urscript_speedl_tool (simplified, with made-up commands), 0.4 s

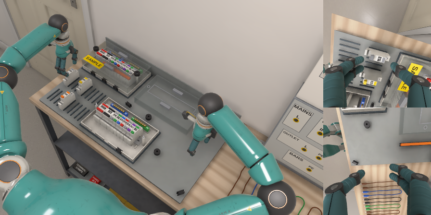R 180 939 539, 0 100 1, 60 -1 80, 55, tips 0 -37 146, 12 36 147, -12 36 147. L -349 1016 959, 0 100 0, 40 0 92, 60, tips 0 39 146, 12 -38 147, -12 -38 147. Base. Camera 1126, 4 80 60, 100 -6 0

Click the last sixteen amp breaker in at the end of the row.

right: speedl(in_tool([0.000, 0.000, 0.000, 0.00, 0.00, 0.00]), a=5)
right: rq_move(142)
right: set_thumb([0.000, 0.000, 0.000])
right: set_index([0.000, 0.000, 0.000])
right: set_middle([0.000, 0.000, 0.000])
left: speedl(in_tool([0.001, 0.000, 0.008, 0.00, 0.00, 0.00]), a=5)
left: rq_move(134)
left: set_thumb([0.000, 0.000, 0.000])
left: set_index([0.000, 0.000, 0.000])
left: set_middle([0.000, 0.000, 0.000])
set_base([0.000, 0.000, 0.000])
